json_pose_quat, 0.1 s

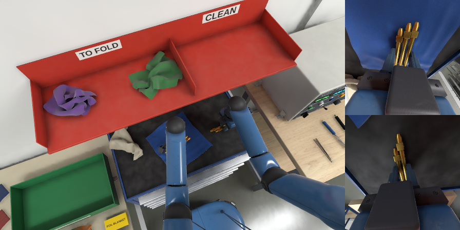R 535 -225 15, 0 0 -100, 100 4 0, 22. L 532 46 32, 0 0 -100, -96 -28 0, 38. Base. Camera 238 157 991, 42 -14 -90, -37 -93 -2
{"right": {"position": [0.535, -0.225, 0.015], "rotation": [0.001, -0.695, -0.719, -0.002], "gripper": 0.022}, "left": {"position": [0.532, 0.046, 0.032], "rotation": [0.001, -0.800, 0.601, 0.002], "gripper": 0.038}, "base": [0.000, 0.000, 0.000]}

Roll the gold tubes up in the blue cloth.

{"right": {"gripper": 0.000}, "left": {"position": [0.540, 0.027, 0.027], "rotation": [0.001, -0.799, 0.601, 0.000], "gripper": 0.000}}
